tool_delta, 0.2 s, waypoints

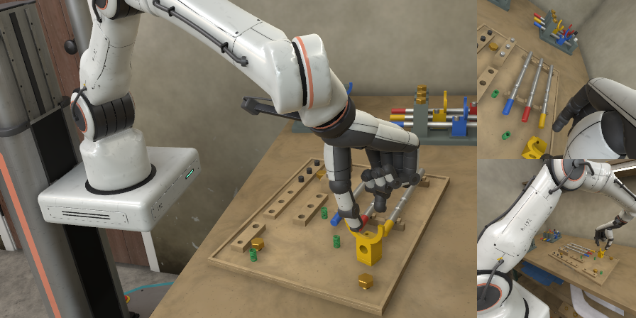R 147 437 688, 6 100 -7, 74 0 67, 24, tips 21 35 177, 21 99 179, 9 62 105, -14 57 94, -30 55 85. Base. Camera 541, -6 42 90, 99 13 0

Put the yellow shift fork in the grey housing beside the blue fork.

R501500518500500500499t500500500i500500500m500500500r500500500l500500500 B500500500
